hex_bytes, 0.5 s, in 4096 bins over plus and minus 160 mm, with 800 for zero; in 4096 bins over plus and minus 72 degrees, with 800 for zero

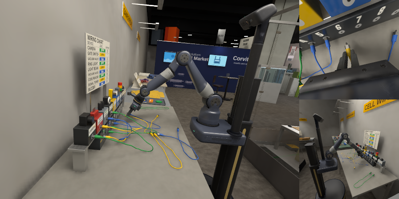R -124 409 1036, -49 87 4, 6 -1 100, 12. Base. Camera 474, 2 26 97, 100 -9 0

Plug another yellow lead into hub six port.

8CF7CF8FD80A7FD7E2FFE800800800
